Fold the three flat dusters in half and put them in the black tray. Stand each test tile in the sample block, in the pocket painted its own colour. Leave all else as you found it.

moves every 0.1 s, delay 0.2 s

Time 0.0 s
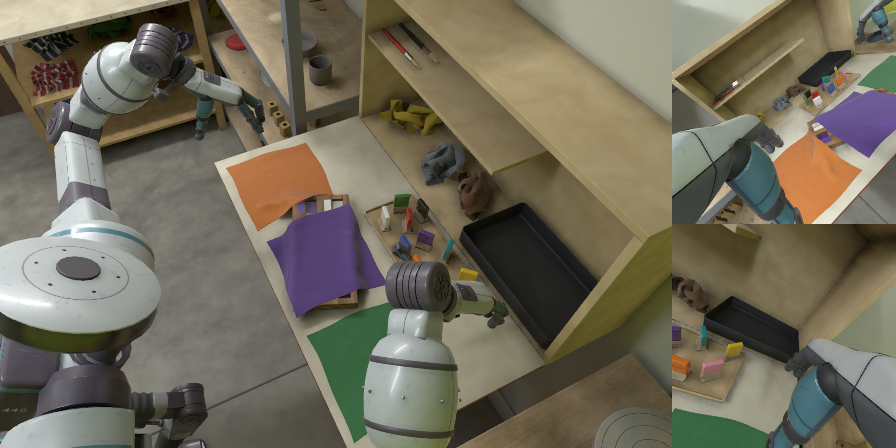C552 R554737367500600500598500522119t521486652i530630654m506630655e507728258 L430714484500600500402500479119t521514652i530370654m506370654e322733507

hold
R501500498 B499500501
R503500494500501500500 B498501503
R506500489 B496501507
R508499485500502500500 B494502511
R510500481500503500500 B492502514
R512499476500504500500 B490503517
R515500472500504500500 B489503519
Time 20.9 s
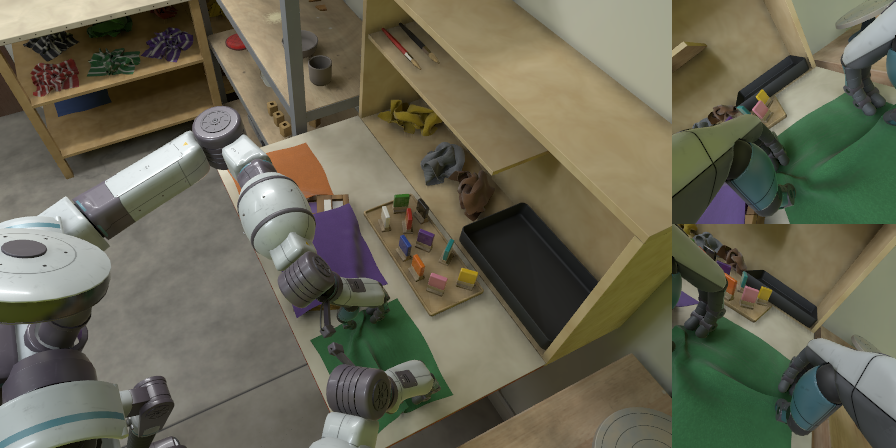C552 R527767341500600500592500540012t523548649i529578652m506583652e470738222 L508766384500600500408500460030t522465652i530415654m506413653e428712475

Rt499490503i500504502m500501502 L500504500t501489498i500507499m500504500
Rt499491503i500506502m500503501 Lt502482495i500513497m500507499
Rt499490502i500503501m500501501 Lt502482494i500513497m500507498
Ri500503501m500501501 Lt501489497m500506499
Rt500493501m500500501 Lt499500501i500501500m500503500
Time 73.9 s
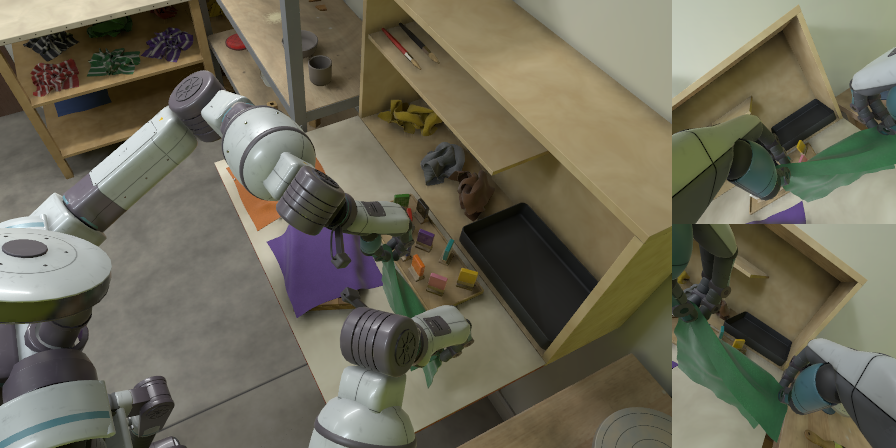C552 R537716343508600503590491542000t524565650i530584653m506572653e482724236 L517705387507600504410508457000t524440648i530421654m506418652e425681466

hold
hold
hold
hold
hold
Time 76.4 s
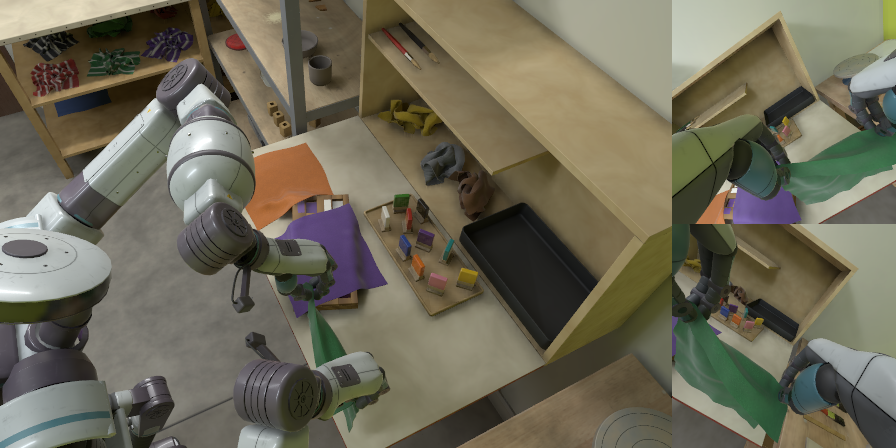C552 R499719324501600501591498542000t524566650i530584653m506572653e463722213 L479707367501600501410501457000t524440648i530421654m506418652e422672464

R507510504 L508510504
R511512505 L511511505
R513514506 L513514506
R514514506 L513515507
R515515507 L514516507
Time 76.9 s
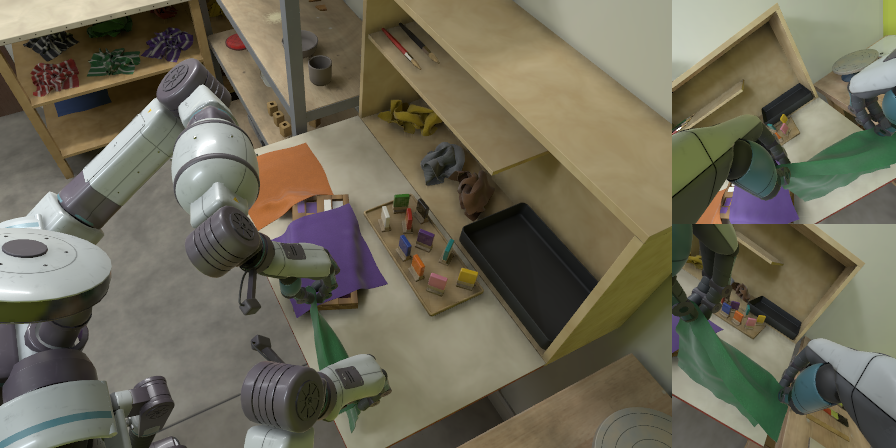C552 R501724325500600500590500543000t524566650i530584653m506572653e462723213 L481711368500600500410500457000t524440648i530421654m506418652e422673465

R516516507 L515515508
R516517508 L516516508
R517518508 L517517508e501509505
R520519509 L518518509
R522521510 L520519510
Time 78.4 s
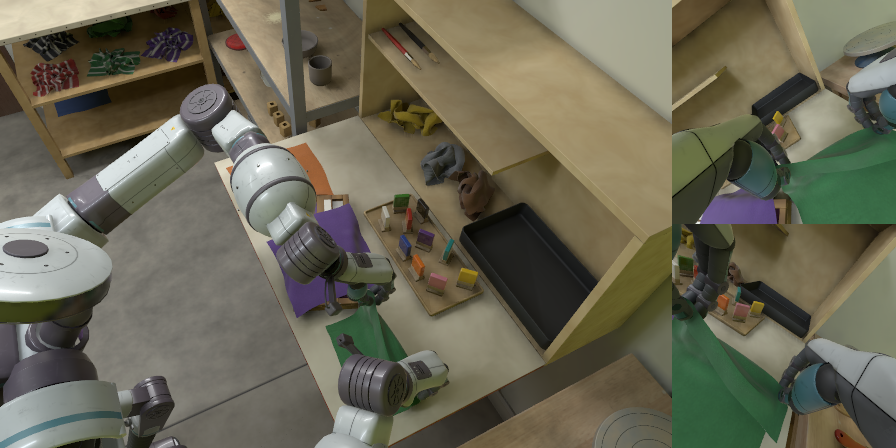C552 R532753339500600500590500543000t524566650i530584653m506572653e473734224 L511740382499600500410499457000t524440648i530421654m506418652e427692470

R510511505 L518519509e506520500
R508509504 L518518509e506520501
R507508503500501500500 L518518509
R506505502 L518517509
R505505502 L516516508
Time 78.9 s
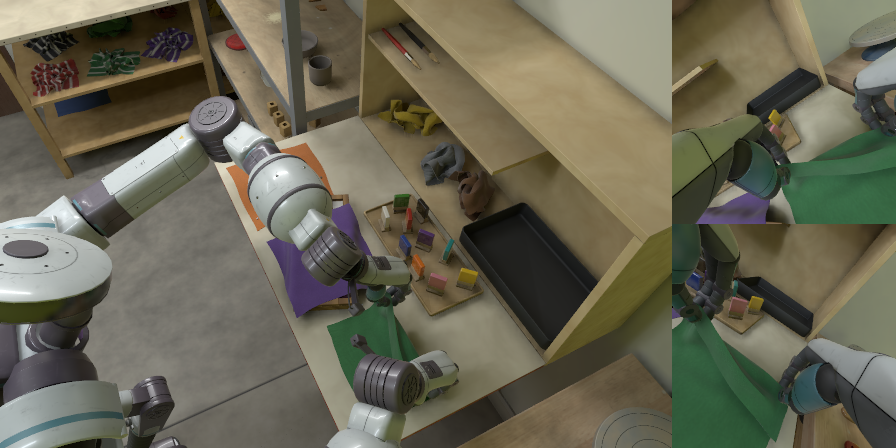C552 R538759342500600500590500543000t524566650i530584653m506572653e475737227 L521750387499600500410499457000t524440648i530421654m506418652e430701470

R504505502 L515516507
R504505502 L513514506
R503504502 L511512505
R502502501 L506507503
hold
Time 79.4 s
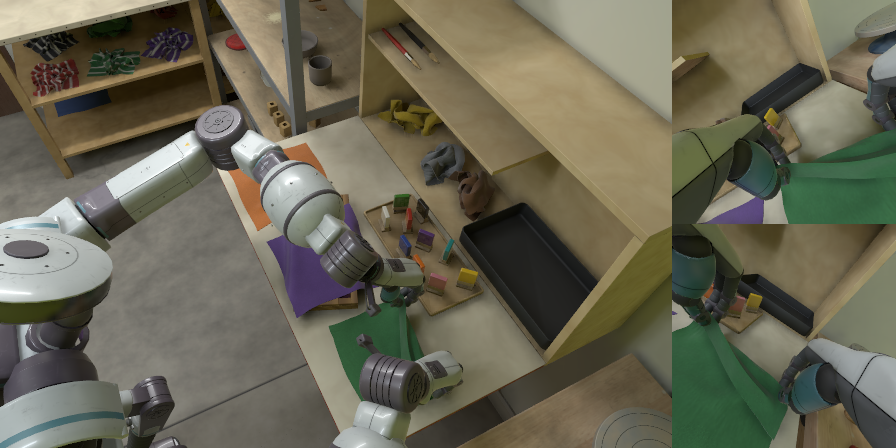C552 R540762343500600500591500542000t524566650i530584653m506572653e476739228 L529758391499600500410499457000t524440648i530421654m506418652e432707470

hold
hold
hold
R500499500 L501499500
R500497500t500507496i500489498m500495498 L501497500t500495498i500513496m500501501
R500493500t498488502i500492500m500501500e500494499 L500493500t498513503i500503499m500500502
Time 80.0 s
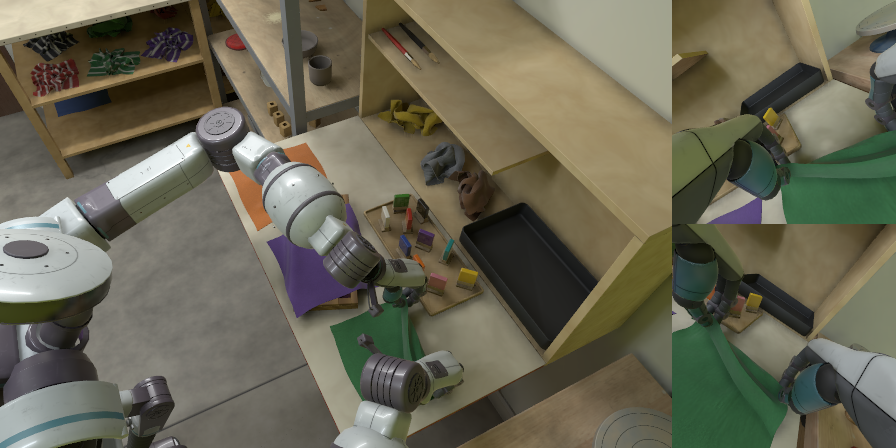C552 R541762343500600500591500542000t524566650i530584653m506572653e476739229 L530759391500600500410500457000t524440648i530421654m506418652e432708470

R499490500t498479503i500490501m500502501 L499490500t498522504i500500501m500503502
R499485500t498475503i500495501m500507501 L498485500t498527505i500495501m500499502
R498484500t498483502i500495501m500502501 L498483499t499515503i500497501m500503501e499488498
R498484500t499490501i500501500m500504500 L498484499t500508501i500496500m500498500
R497488499t500498500i500501500m500501500 L497488499t500501500i500499500m500501500
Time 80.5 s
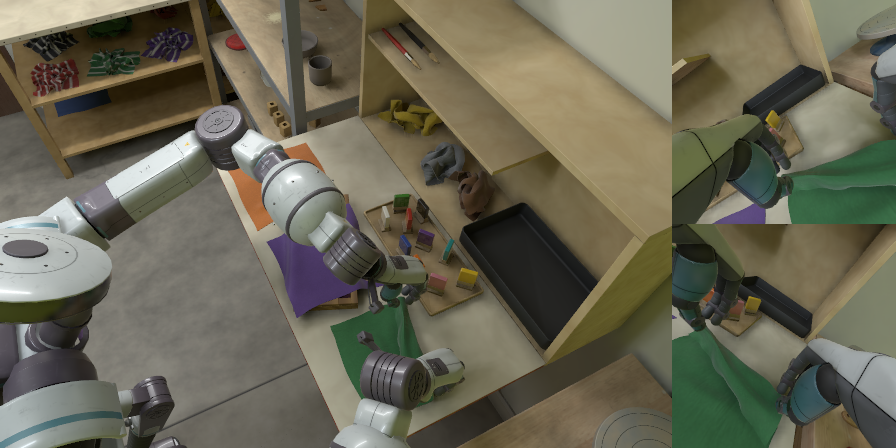C552 R540758343500600500591500542007t522548652i530575654m506574654e477737229 L530755391500600500410500457018t522459652i530421655m506419654e432706469

R495494498t500496500i500506500m500505500 L493495498t500503500i500496500m500496500
R492498497t500499500i500502500m500501500 L489499496500500501500t500501500i500499500m500499500
R485502495t500496500i500504500m500504500 L481503492t500504500i500496500m500496500
R480502494t500498500i500501500m500501500 L474504489t500501500i500499500m500499500
R476503492499500501500t500495500i500505500m500505500 L468506486t500504500i500496500m500496500e495498506
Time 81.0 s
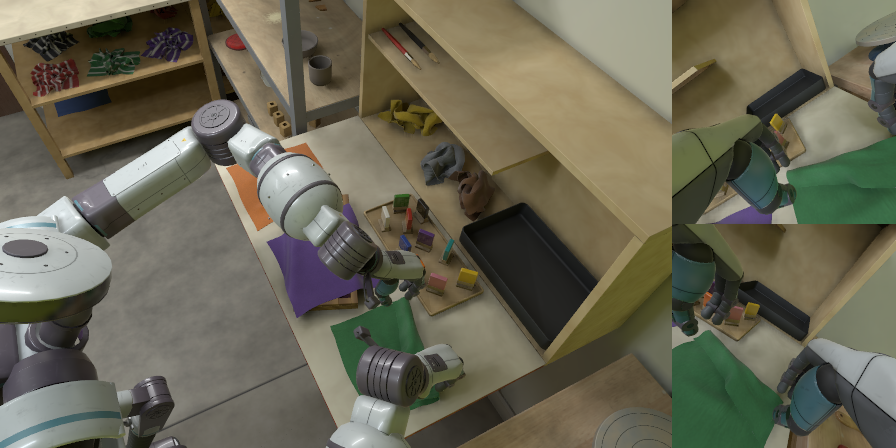C552 R538753342500600500591500542021t521537653i530579655m506579654e476735229 L527751390500600500410500457030t521467653i530417655m506417655e431703470

R474503491t500499500i500502500m500502500 L465506485t500501500i500499500m500499500e495496505
R473505491t500496500i500505500m500505500 L463507485500500501500t500504500i500496500m500496500e496498504
R474505490t500499500i500502500m500501500 L464507485t500501500i500499500m500499500e498500502
R476506492500499501500t500495500i500505500m500504500 L467509485t500504500i500496500m500496500e499502502
R479506493t500498500i500501500m500501500 L471510487t500501500i500499500m500499500e500501500
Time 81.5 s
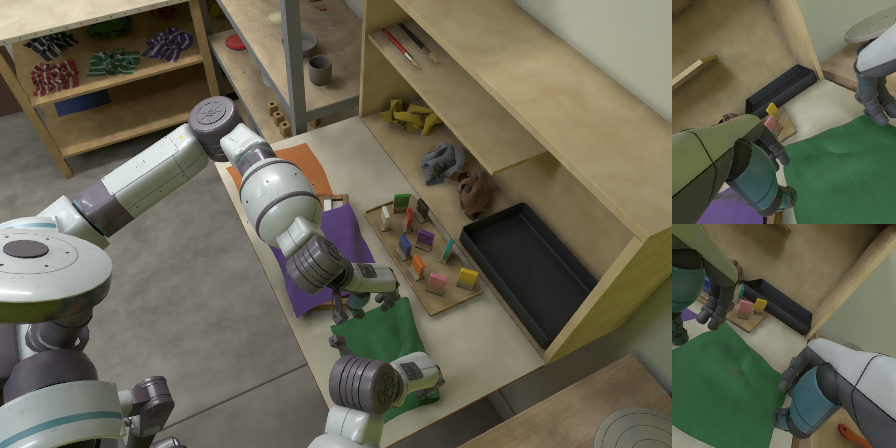C552 R527755339500600499591500542029t521534653i530583655m506583654e471734222 L511753384500600500410500457036t521470653i530414655m506414655e428702472

R485506495500500501500t500495500i500504500m500504500 L478510491500500502500t500504500i500496500m500496500
R490506496t500494500i500506500m500506500 L486509494
R495508498 L493510497
R499509499500500501500 L498511499
R500511500i500501500 L500512500
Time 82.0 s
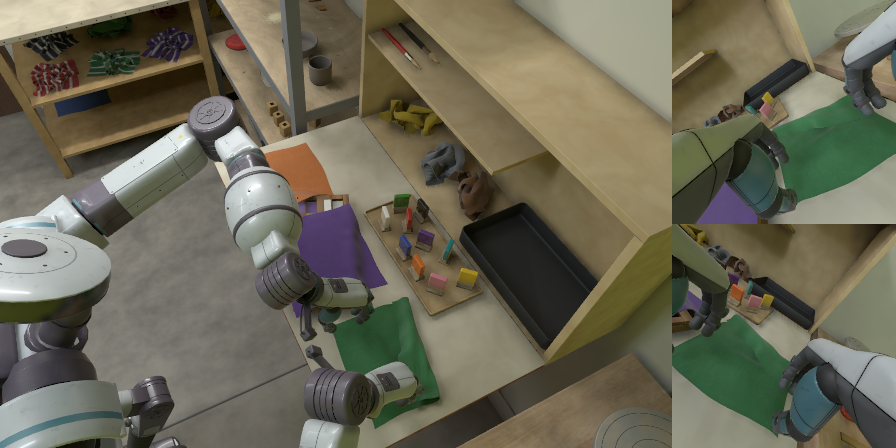C552 R517758335499600499591501542040t521528653i530588655m506588654e466733216 L498758378498600500410498457045t521474653i530409655m506409655e428703473

R500513500 L500513500
R500514500 L500513500
R500514500 L500513500
R500512500 L500511500
R500509500 L500509500
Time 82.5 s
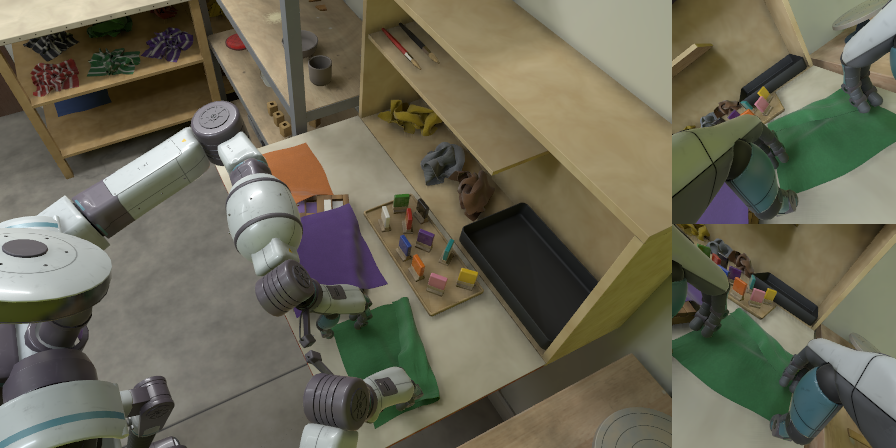C552 R517763335498600499591502542047t521525653i530592655m506591654e464734215 L498764378498600500410498457046t521475653i530408655m506408655e429707473

R500505500 L500506500
hold
hold
R501503500499500502500 L500504501498500503500e499498500
R500502500498500504500m500501500 L500503501498500504500t501501500e498500503
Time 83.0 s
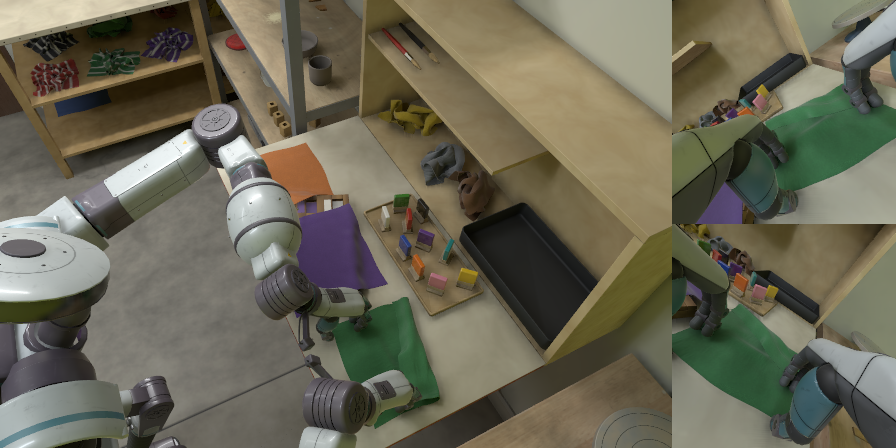C552 R517766335499600500591501542047t521525653i530592655m506591654e464735215 L498766378499600500410499457046t521475653i530408654m506408654e429709473

L501503501498500504500
Ri500499500
hold
Ri500498500 Li499500500
hold
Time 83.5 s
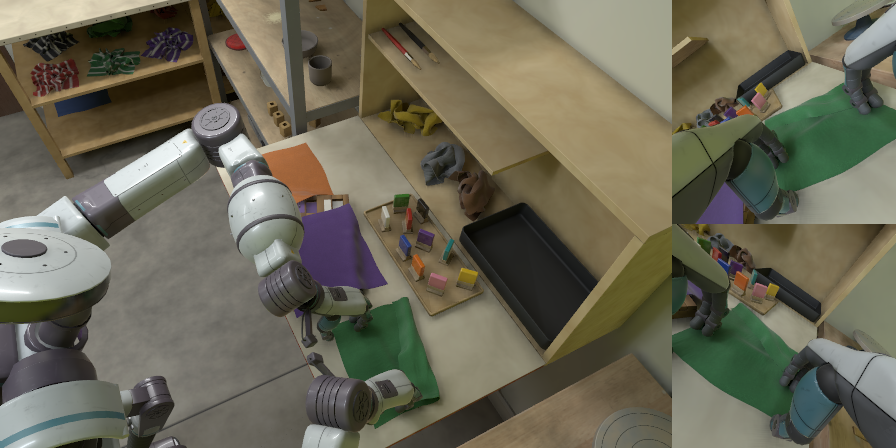C552 R516766335496600499591504542047t521525653i530593655m506592654e465735216 L498766378496600498410496457047t522476653i530408654m506408654e429709474

hold
R499504499501500497500i500497500 L499505500502500498500m501499501
R499505499502500494500 L498505500503500494500
R498504499502500495500
L499505500501500498500
Ri500501500 Lt499501500i501500500m500500499
Rt501497501 Lt499502500
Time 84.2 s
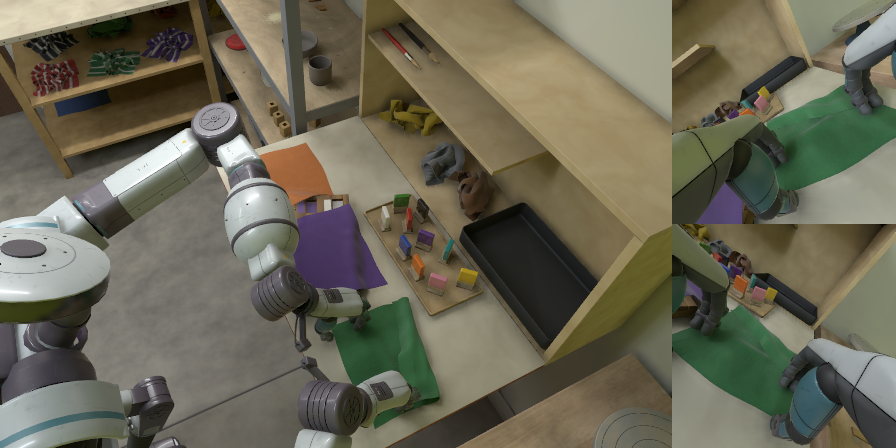C552 R516766335502600501591498542045t521526653i530590655m506592654e462734213 L497766378502600501410502457046t522475653i529408654m506408655e429708474

R501504500
Ri500501500 Lm499500500
Lt499502501
R500504500t501500500i500498500m500497500 Lt499499500i500502500m500503500
R499504499t501503500i500497500m500499500 L499504500t500496500i500503500m500502500
R499503499t501510499i500493499m500497500 L498504499501500500500t500488498i500508499m500504499
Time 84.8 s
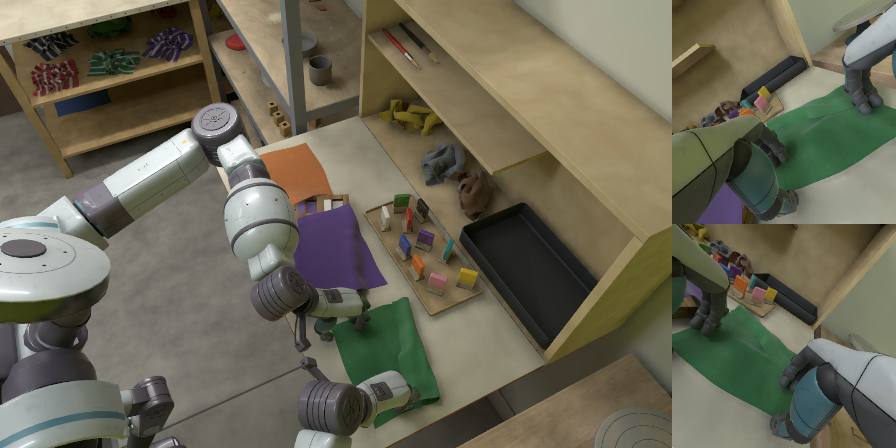C552 R516766335502600501591498542046t521526653i530592655m506592654e462734213 L497766378501600501410502457046t522475653i530408654m506408654e429708474

R498503499t502520496i500487497m500495498 L498503499t501479495i499513497m500506498
R498503499t502520496i500488498m500494499 L499503499t501479495i499513497m500507498
R498502499t502522494i500486497m500491498 L499502499t502480495i500513497m500508498
R497501499t501515496i500490498m500492499 L497501499t501488497i500510498m500507499
R497500498t501512497i500490498m500492499 L496500499t501490498i500509498m500507499
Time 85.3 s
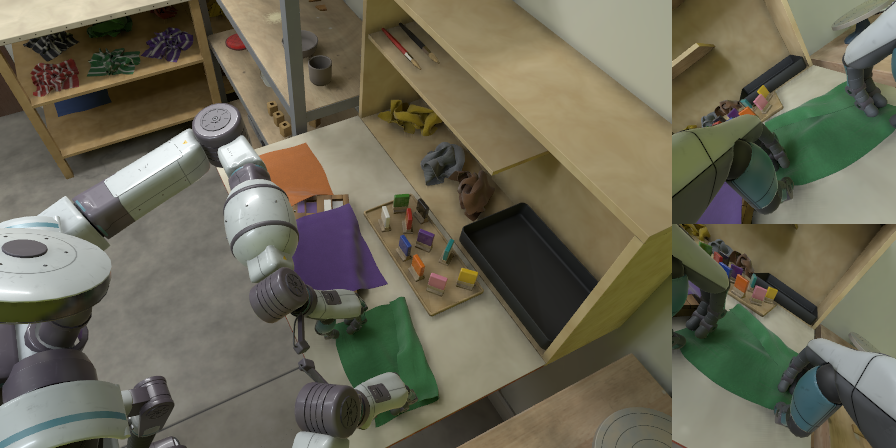C552 R515767334502600501591498542017t523545650i530578652m506586653e462734213 L496767378501600501410502457015t523454648i529422652m506416652e429708473

R497500498t501508498i500493498m500493499 L497500499500500499500t500493499i500507499m500506500
R497500499t500505499 L497500498t500493498i500508498m500506500
R497500499t498484506i500507503m500503503 L497501498t500491498i500510498m500505500
R498500499501500499500t498483506m500502503 L497501498i500510497m500505499
R498500498t499487505i500504503m500500503 L497501498t501489496i500512496m500505499
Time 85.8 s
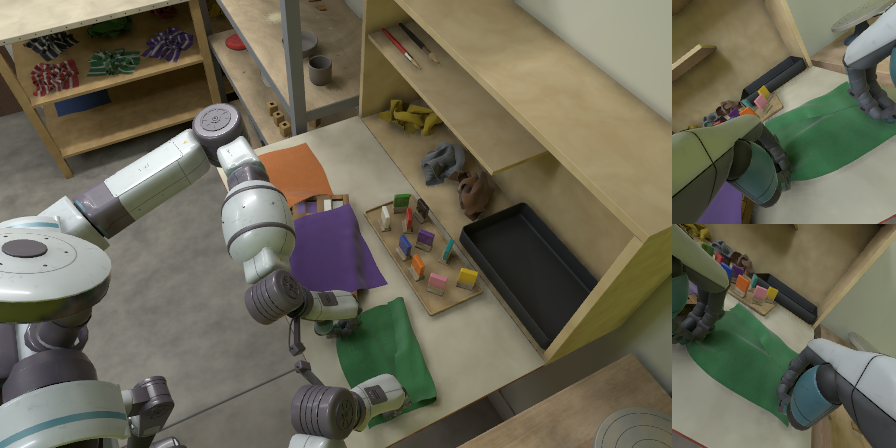C552 R513767334502600501591497542000t523556648i530570651m506575651e460734211 L495767377502600501410503457000t524446648i530428652m506426652e429708473

R497501498t500495502i500503501m500501501 L497501498501500499500t500490496e500496500
R496502498t501508498i500494498m500498498 L497501498t501488495i499514495m501505499
R496503498500500499500t502519494i499487496m500494497 L497501498
R496503498t503524491i499483494m500491496 L496502498500500500500t501487495
R496501498i500488496 L496501499i500514495m500503499
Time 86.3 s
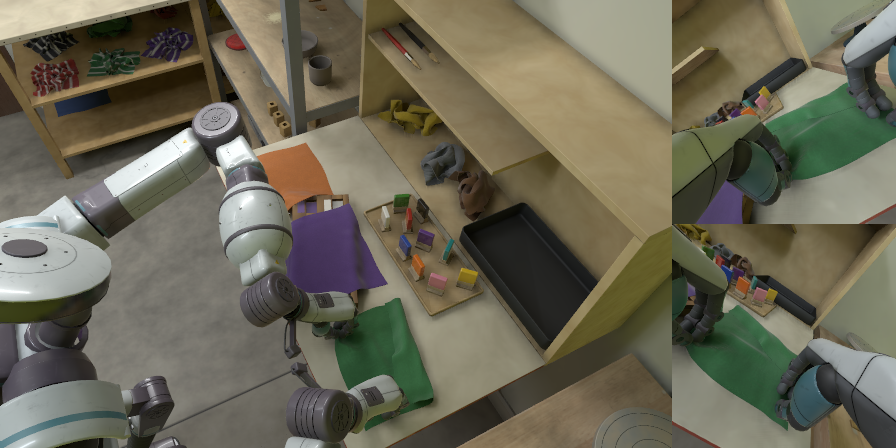C552 R512767333503600502591496542006t522549651i530574653m506576653e459733210 L493767376504600502410504457000t523445649i530428653m506430651e429707473

Ri500489496 L497501499i500513496m500503499
L498501499500500500500t501489496m500504499
Rt502514494i499488495m500498500
Rt499489505i500504502m500506504 L500501500t502487495i499513495m500504499
Rt500492505i500501502m500502504 Li499514495m500505499
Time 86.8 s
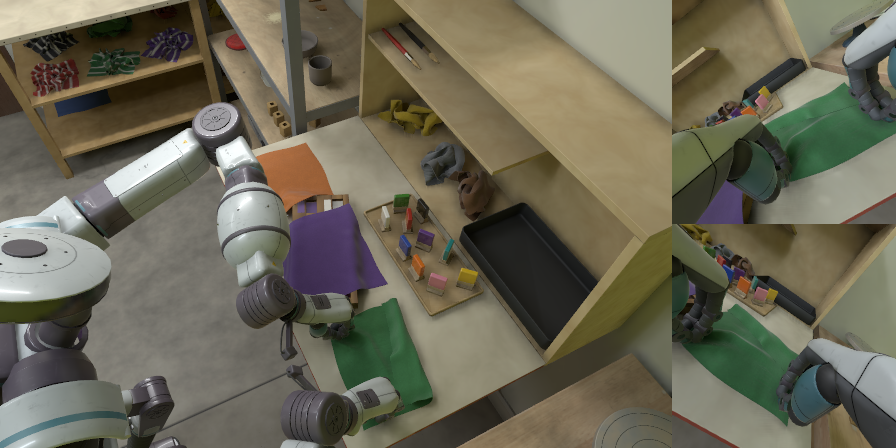C552 R511767332504600502591495542000t522558649i530570653m506569651e457732209 L492767376504600502410505457000t522443648i530431653m506431652e429707473

Rt500494504i500500502m500500503
R500502500500500500500t500499502i500497501m500496501 Lt502486494i499515494
Rt500501501i500495500m500495500 Lm500505498
Rt500502501i500493500m500494500
Ri500492499m500494499
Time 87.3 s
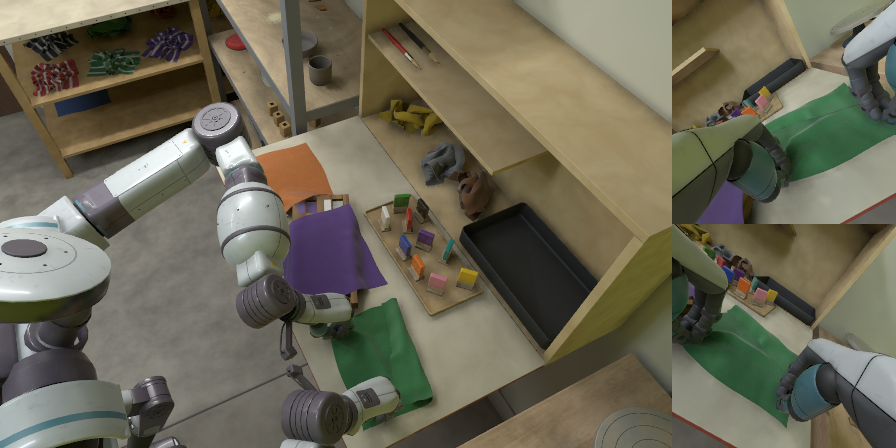C552 R511766333505600502590495542000t521554653i530570655m506569655e457732209 L492766376504600502410505457000t522443649i530432653m506432652e429707473

Ri500491498m500494499 L500502500500500500500i499515494
Rt501505498i500491497m500497499
Rt502516493i499484494m501495497
Rt503527488i498478491m501492495 Lt503485494m501505498
Rt504529487i498477490m501491495
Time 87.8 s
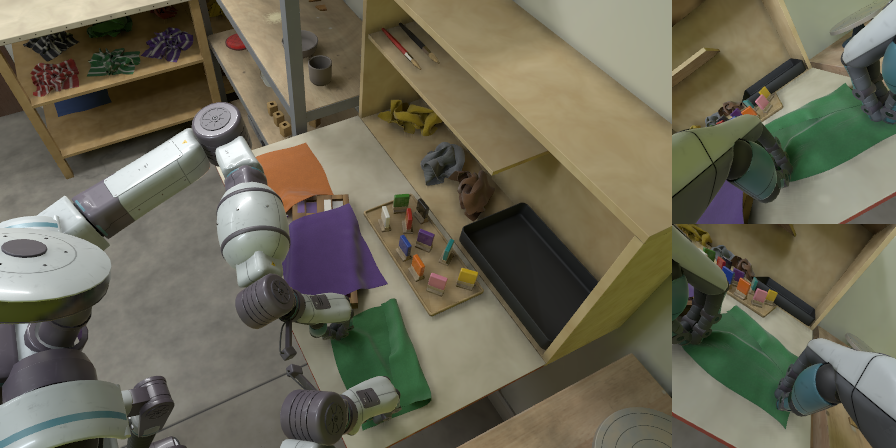C552 R511766333505600502591495542000t521554654i530567656m505564655e457732209 L492767376504600502410505457000t522443649i531432653m506433652e429707473

hold
L501502500
Lm500506498
hold
Lt502484493
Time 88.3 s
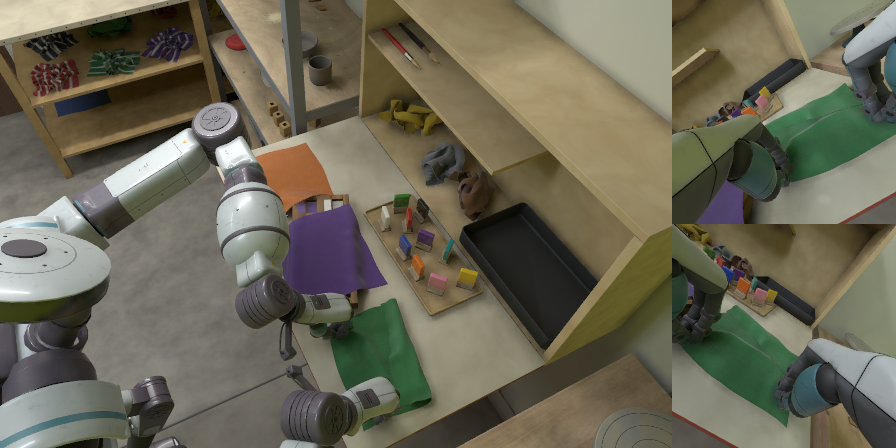C552 R511766332505600502591495542000t521556653i532565656m506562653e457732209 L492766376504600503410505457000t522443649i531432654m506432653e429707473

Li498516493
hold
R500500501 L500499500
R500497501 L500494500
R500494500 L500490500
R499492500i496479491 L500487500
R499492500 L500487500
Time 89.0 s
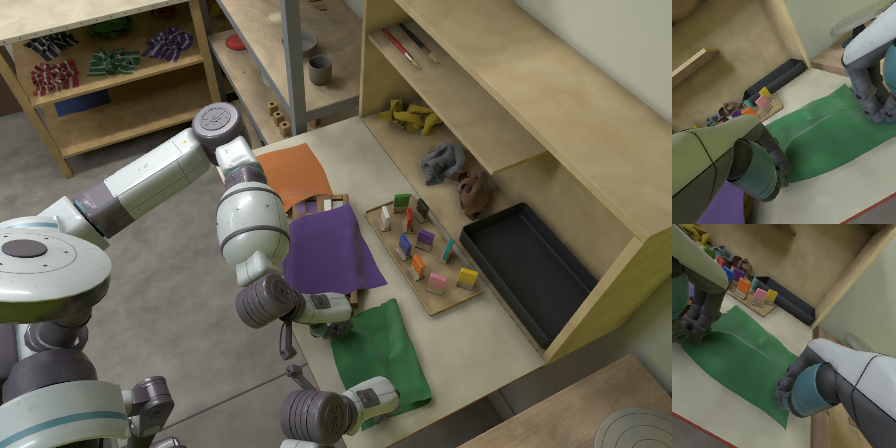C552 R511766333505600502591495542000t521556653i532565656m506562653e458732209 L492766376504600502410505457000t521443649i529432654m506433653e429707473

R500493500 L500489500e498490500
Rt500495500i496501499m500502501 L501494500e499492499
R500498500t500495501 Le500497499
L500500500
Rt502507497i498493497m500498499
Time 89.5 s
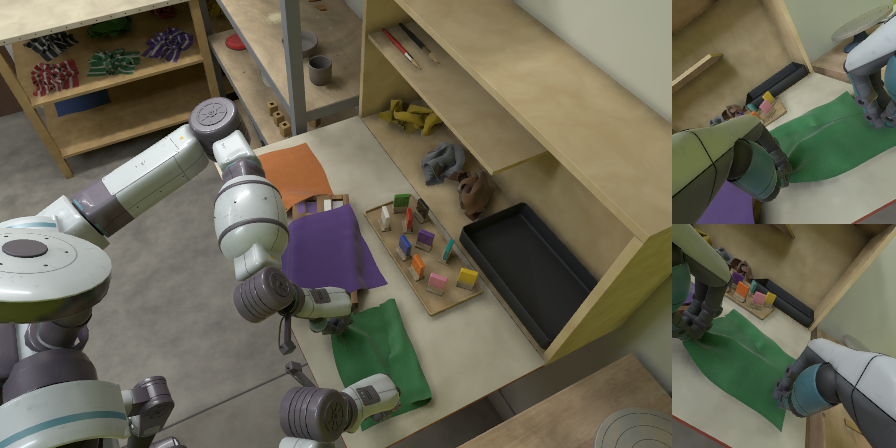C552 R511763332505600502591495542000t521556653i534564655m506563654e458732209 L492760376504600502410505457000t521443649i529432654m506433653e429703473

Rt501505498i499494498m500499499
Rt501500499i500497499m500501500
R500501500 L500501500
Rm500500501e498494498 Le500498500
Rt501502499 L500501500
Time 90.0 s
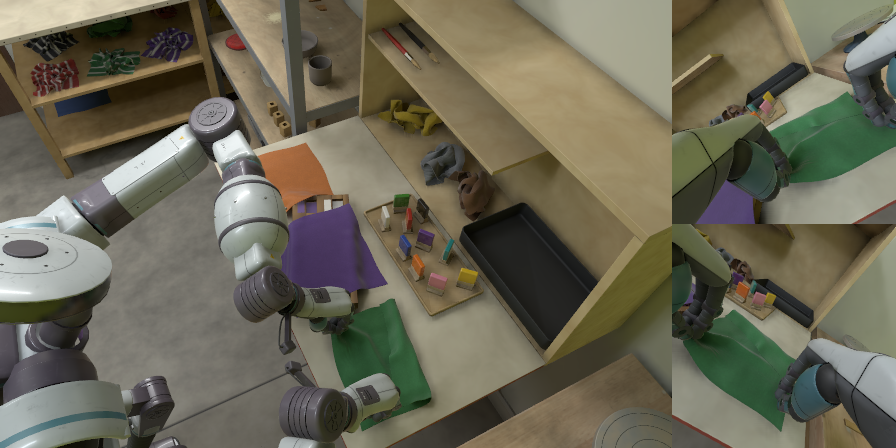C552 R511762332505600502591495542000t520553652i530566655m506563654e458732210 L492760376504600502410505457000t521443649i529432654m506433653e429703473

Rm500499500e497492498 Le500495500
R500502500
Re497490498 Le499493499
Rt501502500e497488498 L500502500e499494499
Re496485498 Le498490499
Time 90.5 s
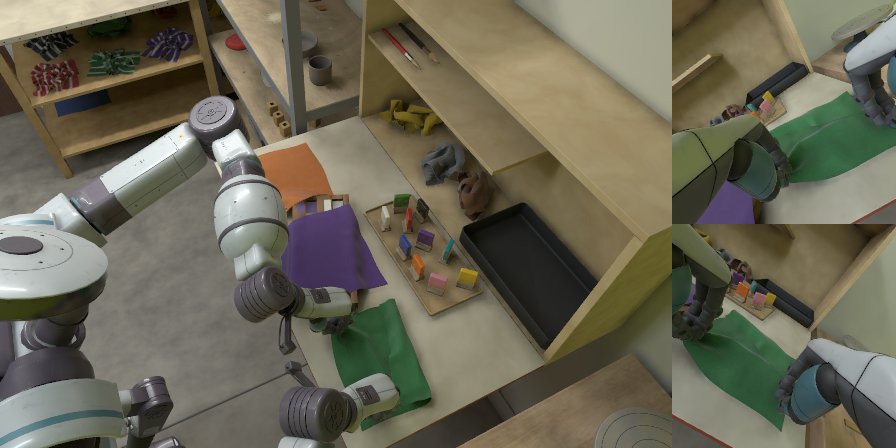C552 R511762333505600502590495542000t520552652i531565655m506563654e457729209 L492760376504600502410505457000t521443649i529432654m506433653e428702472

R499502500e496487498 Le499492500
Rt501502499e496486498 L500501500e499490499
Re497485499 Le499490499
Ri500499500e497484498 Le499490499
R500501500e497485498 Le499491499
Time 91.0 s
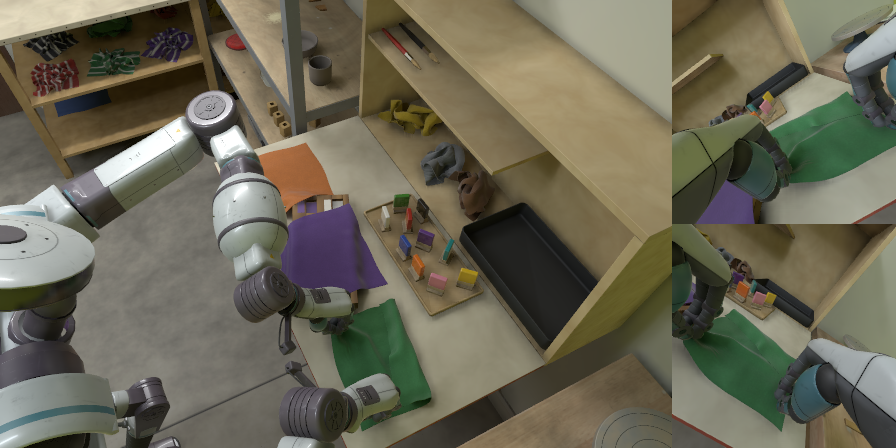C552 R511763333504600502590495542000t520552653i531565655m506563654e456723209 L492760376504600502410505457000t521443649i529432654m506433653e428698472

Re497485499 Le499491499
Re497484499 Le499489498
Re497483499 L500501500e499488498
Re497483499 Le498488498
R500501499e497482500 Le498488498
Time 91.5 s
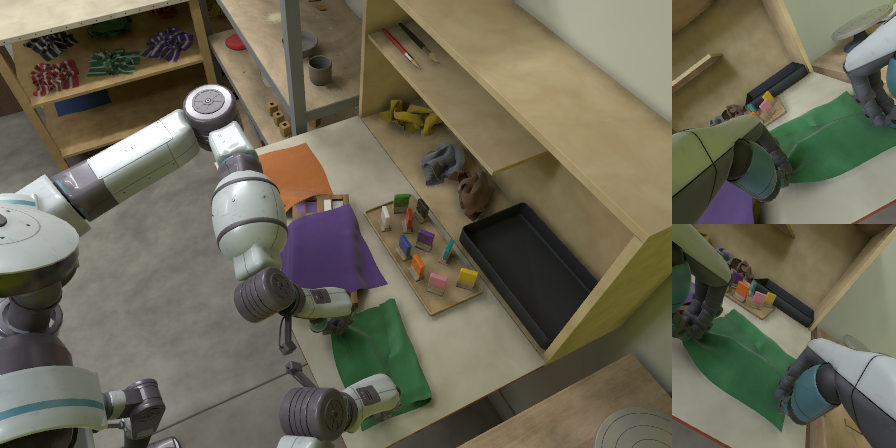C552 R511763333504600502591495542000t520552652i531565655m506563654e455715208 L492760376504600502410505457000t521443649i529432654m506433653e427693471

Re498481500 Le498487498
Re498483500 Le498489498
Re498485501 Le498489498
R500500500e498484501 Le498487497
Re499483501 Le498486496
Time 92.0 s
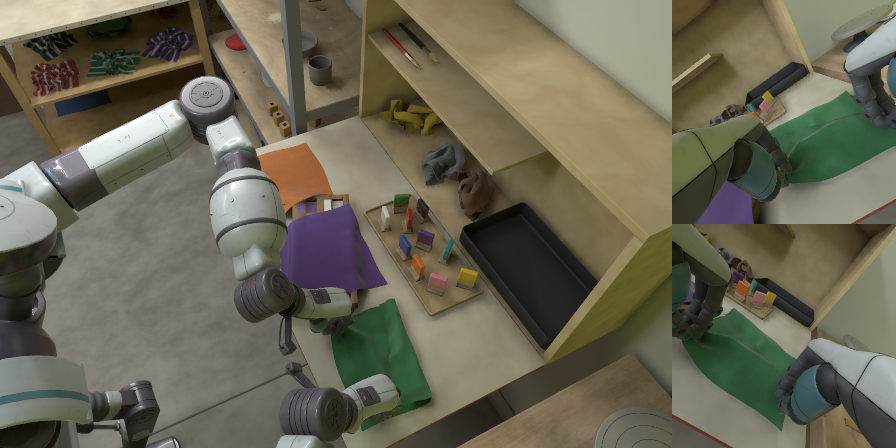C552 R511763332504600502590495542000t520552652i531565655m506563654e454707208 L492761375504600502410505457000t521443649i529432654m506433653e426686470

Re499484501 Le497488497
Re499484502 Le497487496
Re498483502 Le496485495
Re498482503 L500500500e496483494
Re498484502 Le496484495
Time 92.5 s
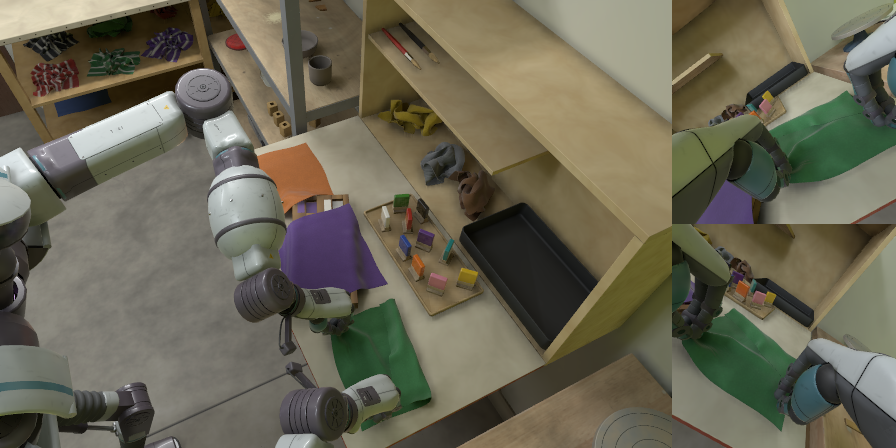C552 R511763332504600502591495542000t520552652i531565655m506563654e453699209 L492761376504600502410505457000t521443649i529432654m506433653e425680468

R500500500e499488502 Le497488496
R499500500e499492501 Le497492497
Re499492501 L500498501
R501497500500500499500
Re499495501 L500498500e498496499
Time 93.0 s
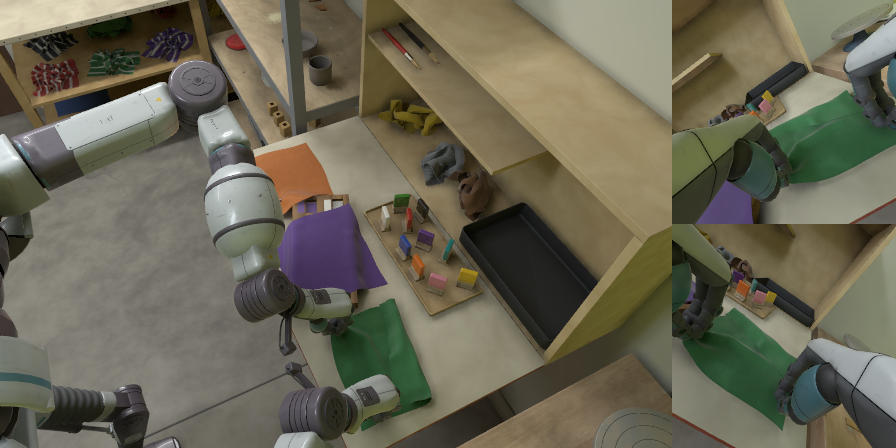C552 R511763332504600502591495542000t520552652i531565655m506563654e452692210 L492761375504600502410504457000t521443649i529432654m506433653e424674465

hold
hold
Ri500498500
Ri500498500
Ri500498499
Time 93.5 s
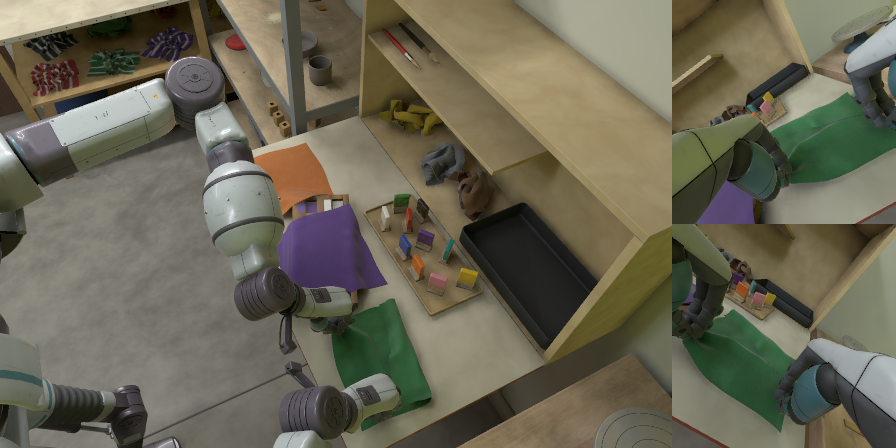C552 R511763332505600502590495542000t520552652i531565655m506563654e452690210 L492760375504600502410504457000t521443649i529432654m506433653e423672465

hold
hold
R500500500499500502500t501500500i500500499m500501500
R499500500498500503500t501498500i500502500m500503500 L500500500
R499501500498500504500t500492500i500507500m500507500
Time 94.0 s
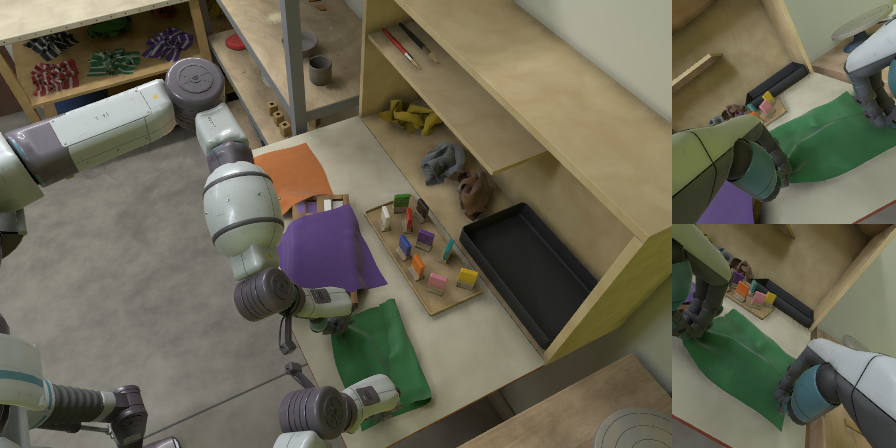C552 R511763332505600502590495542000t520552652i531565655m506563654e452690210 L492760375504600502410504457000t521443649i529432654m506433653e423672465

R499502500498500505500t500495501i500504501m500504501 L500501501
R499502500498500505500t500494501i499505501m500505501 L500501500
R498502500498500504500i499503500m500503500 L500501500
R498504499499500503500t501494500i499505499m500506499 L500501500
R499506499t501499500i500500499m500501500
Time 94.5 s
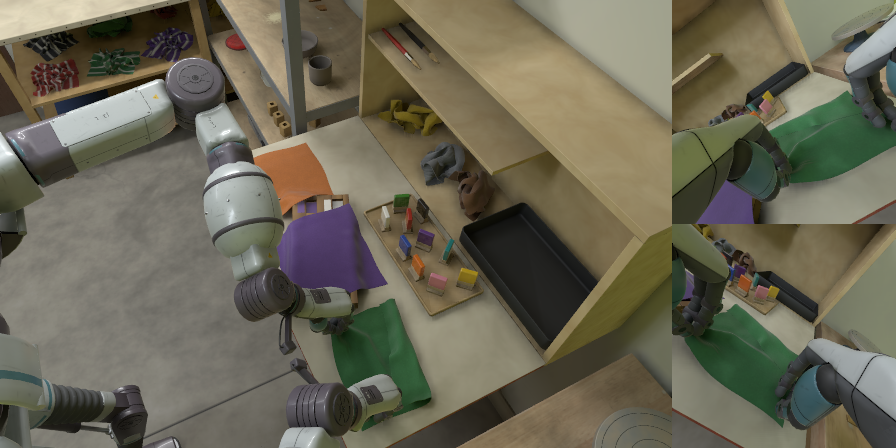C552 R510764332498600499591502542004t520546653i531571655m506569655e454690212 L492761376504600502410504457000t521443649i529432654m506433653e423672465

R499506498t501498500i500502500m500503500 L500501500
R498505499t501499500i500501500m500502500
R496503498t500495500i500506500m500506500 L498501499501500499500
R493503497t500499500i500502500m500502500 L496501498501500498500
R489503495t500496500i500505500m500504500 L493501496501500498500
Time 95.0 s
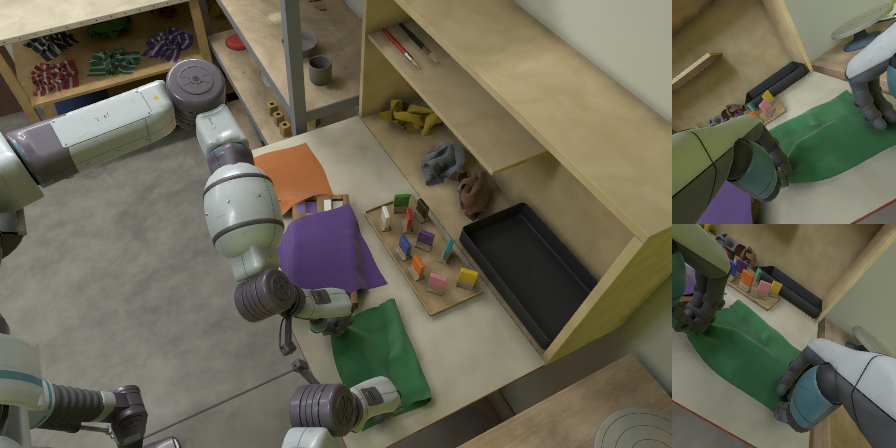C552 R509766332495600498590505542012t521542653i530574654m506574654e454691212 L492761376504600502410504457000t521443649i529432654m506433653e423672465

R486503493t500498500m500502500 L491501495501500498500
R483504492t500495500i499505500m500505500 L488501494501500498500e503500497
R481504490t500498500i499501500m500502500 L486501493502500497500e503500497
R479504490t500495500i499502500m500504500 L484501492e503501496
R479504489t500498500i500498499m500502500 L484500491501501498500e502501497
